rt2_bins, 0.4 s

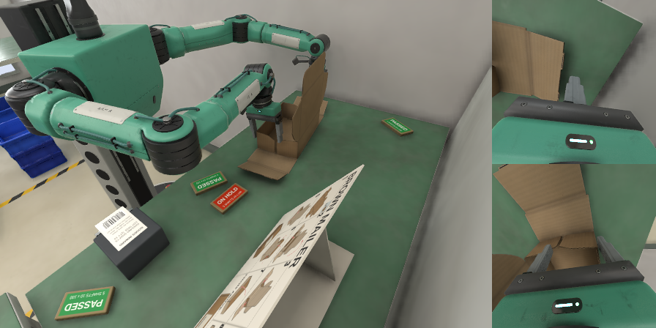R 574 57 848, 13 -4 -99, -94 30 -14, 90. L 696 456 823, 0 0 -100, 21 98 0, 0. Base. Camera 741 -627 1339, -26 71 -66, 95 29 -7

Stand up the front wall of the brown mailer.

0 128 128 128 128 128 128 46 129 126 121 128 128 128 255 128 128 128
